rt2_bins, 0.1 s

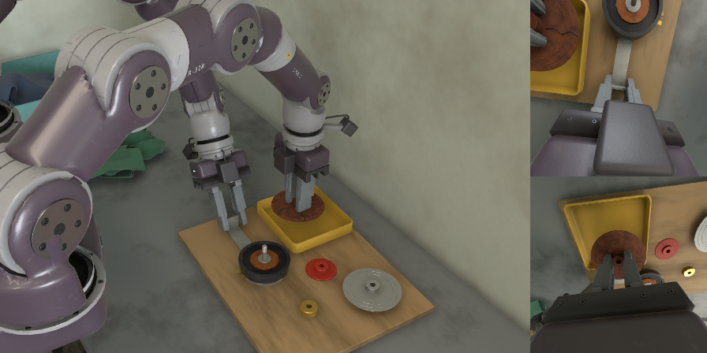R 530 18 84, -1 0 -100, 7 -100 0, 21. L 426 77 35, -2 -47 -88, -100 2 1, 26. Base. Camera 17 -720 786, 42 69 -59, 86 -51 1

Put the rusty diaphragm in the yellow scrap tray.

0 132 130 123 128 128 128 255 128 128 128 128 128 128 254 128 128 128
